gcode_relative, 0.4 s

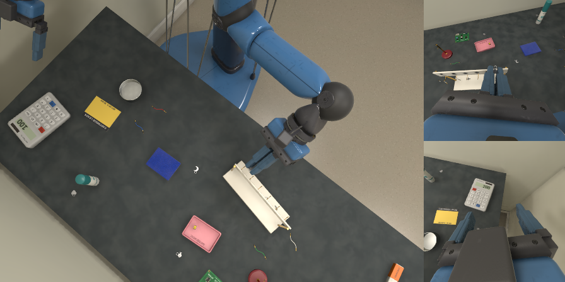R 530 -76 174, 69 21 -69, 48 -85 21, 94. L 266 508 145, 77 1 -63, -13 -97 -19, 8. Base. Camera 392 502 832, -12 -15 -98, -78 63 0

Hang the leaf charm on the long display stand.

T2 G91 G1 X-15.8 Y20.2 Z-21.0 A-5.3 B-6.5 C4.3 S5.8
